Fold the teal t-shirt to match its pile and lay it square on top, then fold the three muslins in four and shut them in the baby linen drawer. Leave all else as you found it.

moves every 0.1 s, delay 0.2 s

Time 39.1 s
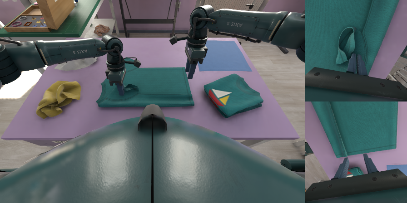C557 R536602350501598479500521598044e586534307 L461619337500597474501474403005e404547305 E500557

L500500514
L499500514
L499500514
L500501514
L500501515
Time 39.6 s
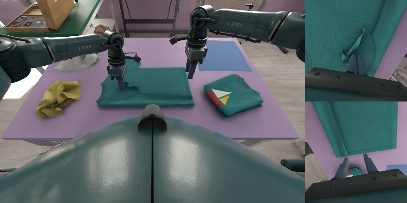C557 R536602350501598479500521598044e586534307 L460619345500597474501474403005e409547307 E500557

L500500514
L499500514
L499500515
L499501515
L500501514
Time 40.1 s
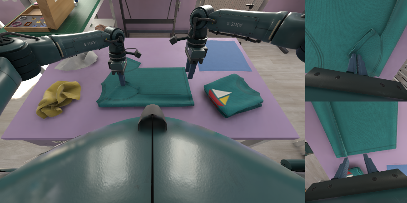C557 R536602350501598479500521598044e586534307 L460619351500597474501474403005e414547309 E500557

L500500514
L500500515
L500500514501501500537
L500499513503501500500
L499496512506500500500
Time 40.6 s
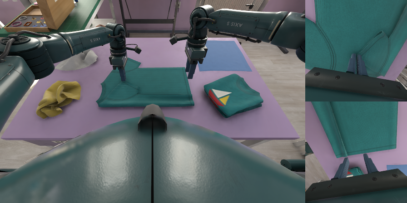C557 R536602350501598479500521598044e586534307 L460619359500597474501474403005e422548311 E500557

L499492513509500500500
L499489514510500500500
L500484515511500500500
L500480514511500500500
L500479511510500500500
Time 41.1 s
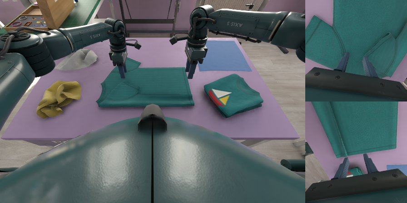C557 R536602350501598479500521598044e586534307 L460616367499599485500485401042e422546311 E500557

L500481508508500500500
L500488505
hold
hold
hold
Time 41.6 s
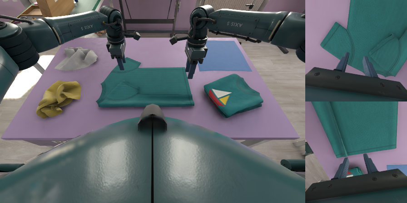C557 R536602350501598479500521598044e586534307 L460607372499600500500500400042e417540311 E500557

hold
hold
L500501499
hold
hold
L500500500
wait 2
B509500500
B524500500
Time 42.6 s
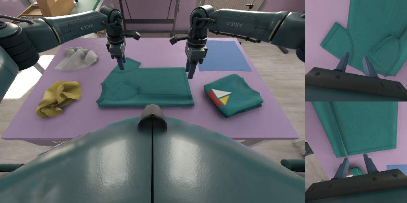C557 R536602350501598479500521598044e586534307 L460607372499600500500500400042e417540311 E500557

B536500500
B537500500
B527500500
hold
hold
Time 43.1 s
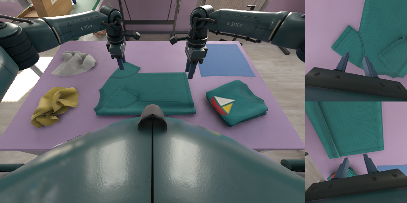C558 R536602350501598479500521598044e586534309 L460607372499600500500500400042e416540312 E500557

hold
hold
hold
hold
hold
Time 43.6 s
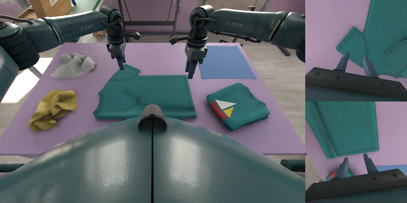C557 R536602350501598479500521598044e586534307 L460607372499600500500500400042e417540311 E500557

R499502505501500500497 L500501505
R499505511503500500500 L499503510
R498508515504500500500 L500505513
R499510516505500500500 L499506515
R498512516506500500500 L499507515
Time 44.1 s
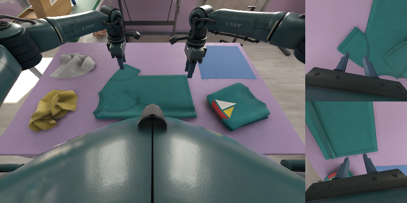C557 R536603352501598481500519598041e585535308 L460607374499600500500500400042e419541311 E500557

R498514516506500500500 L499509514
R499516513506500500500 L499511512
R500516511506500500500 L499512510
R499516508506500501500 L499512508
R499517505506500501500 L500512506
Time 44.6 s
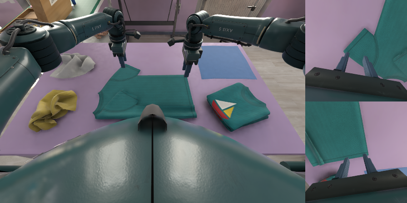C557 R535609360501600490500510600041e582538309 L459612381500600500500500400042e429544313 E500557

R500515503505500500500 L500512503
R500512502 L500510501
R500507500502500500500
R500503500 L500502501
R500500500
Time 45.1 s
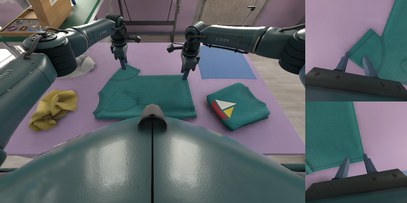C557 R535617363500600499500501600041e582541309 L459618383500600500500500400042e436548313 E500557

L500500500500500499500
hold
hold
L501500500
hold
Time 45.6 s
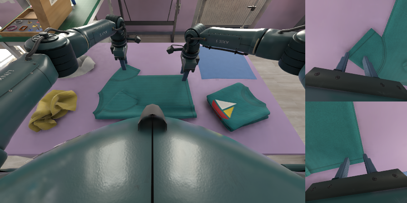C557 R535618363500600500500500600041e582542308 L459618383500600500500500400042e436548313 E500557

R500501499 L501501499
R500502497 L500502498
R500503496 L499503498
R500503498 L500504499
R501504500 L500504500
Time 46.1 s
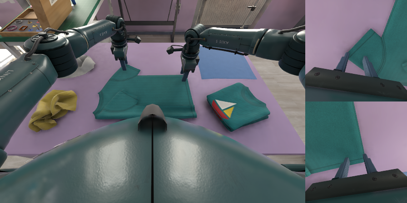C557 R534618362500600500500500600041e583542308 L459618383500600500500500400042e436548313 E500557

R501504501 L500504500
R500503500 L500503500
R499503500 L500503500
R499503500 L500503500
R500504500 L500504500
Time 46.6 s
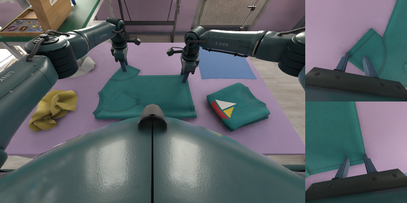C557 R535620362500600500500500600041e583543308 L459620383500600500500500400042e436549313 E500557

R500504500 L500504500
R500504500
R500505500
hold
R500504499500500500495 L500504499500499500494
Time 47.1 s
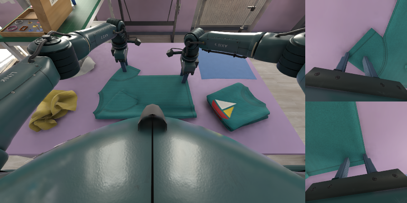C557 R535621362500600500500500600041e582543308 L459621383500600500500500400042e437549313 E500557

R500504498 L500504498
R501504498500500500495 L500504497499500500490
R501504497 L500504497
R501504497500500500495 L500504496499500500496
R501504496 L499504496
R501504497500500499495 L499504496500500500495
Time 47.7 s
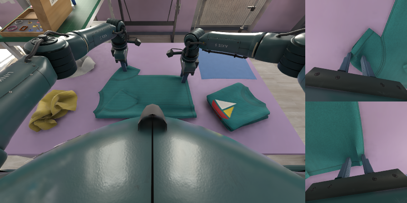C557 R534621361500600500500500600032e583543308 L459621382500600500500500400030e435549313 E500557

R501504496 L499504496
R500504497500500500495 L499504496499500501495
R500504496 L500504496
R501504496500500500492 L500504495499500500491
R501504494499500500492 L500504493499500500491
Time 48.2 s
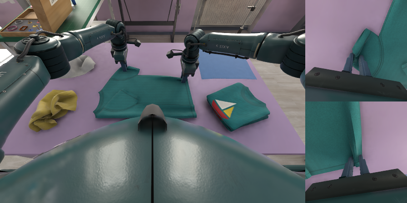C557 R535621359500600500500500600017e584543308 L459621381500600501500501400017e431549313 E500557

R501504495 L499504494
R500504496499500500495 L500504496500500500495
hold
hold
L500504500499500500500
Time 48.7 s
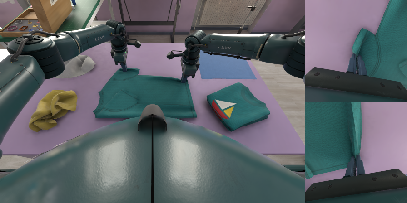C557 R535621358499600500500500600004e585543307 L459621379500600500500500400004e427548312 E500557

hold
hold
hold
R501502499501500499500 L499499499501500500500
R501501499503500500500 L499493498502500500500
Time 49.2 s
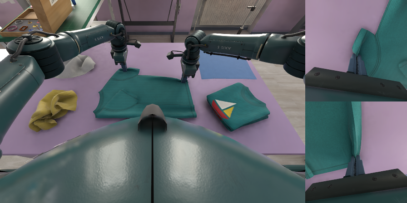C557 R534621357499600500500500600003e585543307 L459621378500600500500500400003e427548312 E500557

R500499499504500500500 L500488497503500500500
R500498498504500500500 L500485497504499500500
R500497499505500500500 L500484496504499500500
R501496499505501500500 L500484494504500500500
R500495499506500500500 L500484492505500500500
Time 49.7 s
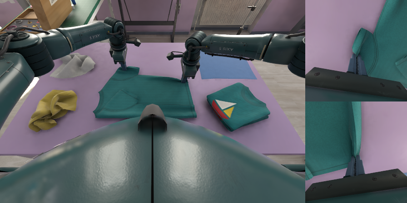C557 R534621357500600505499495600003e587542306 L459616377500600505500505400003e421545311 E500557

R500495499506500500500 L500484491505500500500
R500496499506500499500 L500485489505500500500
R500496499507500500500 L501485488506500500500
R500496498507500500500 L500486486506500500500
R501495497507500500500 L500486484506500500500
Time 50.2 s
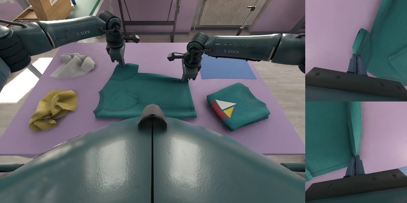C557 R535618356500599515500485599003e591540304 L459608373500599513500513401003e411540309 E500557

R500496497508500500500 L501487482506500500500
R500497497508500500500 L501489481506500500500
R500497496508500500500 L501490480507500500500
R500497496508500500500 L500492479507500500500
R500498496508500500500 L500494477507500500500
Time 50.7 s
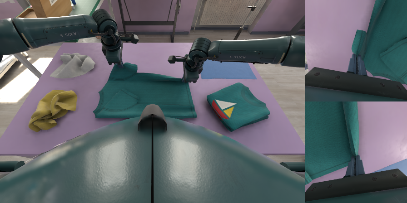C557 R535616355500596528500472596003e595539302 L459601364500597525500525403003e401536304 E500557

R500498496508500500500 L501495477507500500500
R501499496508500500500 L501498476507500500500
R501499496508500500500 L501499476507500500500
R500499495508500500500 L501502476507500500500
R500499495508500500500e504500497 L500503477507500500500
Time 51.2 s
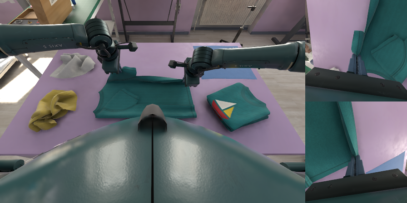C557 R535615353500591542500458591003e599539299 L460598353500593537500537407003e392534299 E500557

R500500496508500500500 L500505478506499500500e493503494
R500500496508500500500 L500507479506499500500e496503496
R500501496508500500500 L501509480506500500500
R501502495508501500500 L501510481506500501500
R501501496507501499500 L500510483506500501500
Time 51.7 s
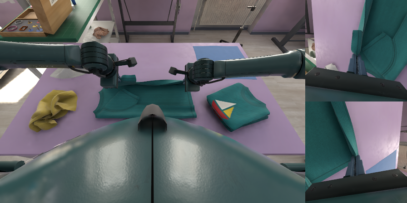C557 R535615350500584555500445584003e601540298 L460600341500588548501548412003e388536295 E500557

R500501496507500499500 L501511485506500500500
R500502496506500500500 L500513486506500500500
R500502496506500500500 L500513488506500500500
R501502497506500500500 L500513489505500500500
R500502497506500500500 L500513491505500500500
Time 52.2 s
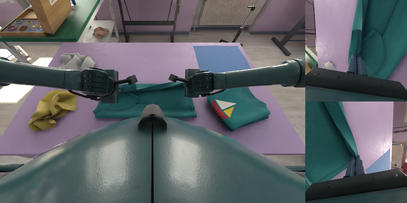C557 R535615348500577564500436577003e602544296 L460604333500582557501557418003e387541294 E500557

R499502498505500500500e496496504 L500513493505500500500
R497502497505499501500e488482512 L500513494504500500500
R490503496504498502500e472460525 L500512495503500500500
R497502497503500500500e453441532 L500511496503500500500
R506499502502501498500e462449522 L500507498
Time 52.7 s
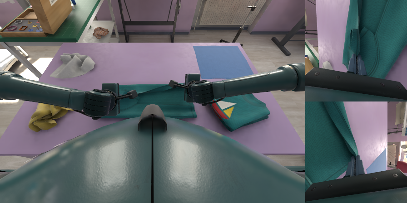C557 R535616347500569572500428569003e601543297 L460612327500577564501564423003e388548294 E500557

R509499502e484476507
R504501500500501500500e497496501
hold
hold
hold
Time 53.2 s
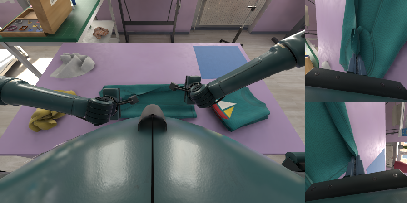C557 R535617346500567574500426567003e587526306 L460615326500575566501566425003e388550293 E500557

hold
R500497502500500500540e504502498 L500498503501500501540
R500495504500500500540e506501497 L500496505501500500540
R501494505500500500537e508502496 L500494506500500500537
R501494505e508501496 L499494506
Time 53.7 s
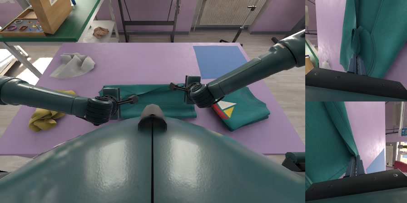C557 R535616346500567574500426567008e588526306 L460615327500575566501566425008e389550293 E500557

R500494505e508502496 L500495506
R500495504e506501497 L500495505
R500497498497500500500e507502496 L500496498498500500500
R500499490495500500500e509502495 L500498490495500500500
R500499484493500500500e510502494 L500499485493500500500
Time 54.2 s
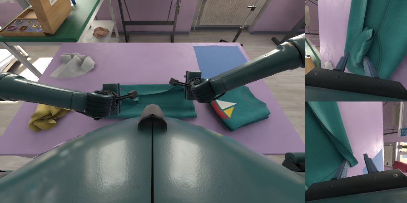C557 R535613349500567574500426567045e592526304 L460612330500575566501566425045e388548294 E500557

R500498481491500500500e513503492 L500499484492500500500
R500498480490500500500e512504492 L500498482490500500500
R500498479489500500500e511504492 L500498481489500500500
R500496479488500500500e510496493 L501497481489501500500
R500496479488500500500 L501497481488501500500
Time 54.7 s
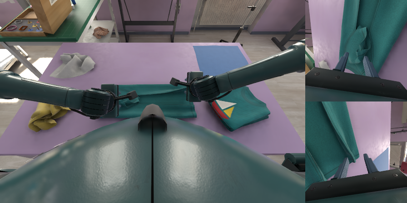C557 R535612341500576564500436576045e597528300 L460611323500583556501556417045e387546293 E500557

R499494480488500500500 L501494482488500500500
R499494481487500500500 L500494482487500500500
R500492484487500500500 L500494484487500500500e499488501
R500492485487500500500 L500493486488500500500e499488501
R500492487488500501500 L500493488489500500500
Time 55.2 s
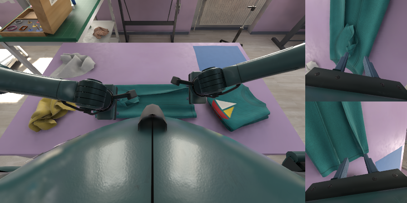C557 R535610331500589547500453589045e600524298 L460609313500593538500538407045e386543293 E500557

R500492489489500500500 L500493490489500500500
R500492491490500500500 L500493492490500500500
R500492493490500500500 L500493493491500500500
R501493494491500500500 L500494495492500500500
R500494495493500500500 L500495496493500500500
